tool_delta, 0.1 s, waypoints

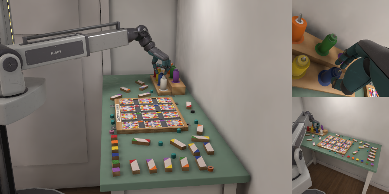R 83 467 1703, 0 100 0, 99 0 -17, 28, tips 15 26 122, 24 69 123, 6 69 123, -9 32 78, -18 32 70. Base. Camera 557, 0 34 94, 100 0 0

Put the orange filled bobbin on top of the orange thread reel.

R489504474500500500501t500500500i500500500m500501499r500500500l500501500 B500501500
